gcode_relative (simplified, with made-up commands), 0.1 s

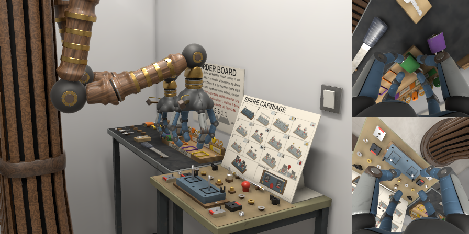R 374 -304 184, 0 0 -100, 10 100 0, 78, tips 0 -49 179, 49 0 179, 0 48 179, -48 0 179. L 578 244 54, 4 1 -100, 1 100 1, 55, tips 0 37 179, 39 0 179, 0 -38 179, -42 -1 179. Base. Camera -354 -1538 598, 46 86 -23, 88 -47 0

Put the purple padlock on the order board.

T1 G91 G1 X0.0 Y0.0 Z0.0 A0.0 B0.0 C0.0 S78.4
T2 G91 G1 X0.4 Y11.1 Z5.1 A0.0 B0.0 C0.0 S55.5
T2 M100 (ring) 1.0 -0.2 0.2
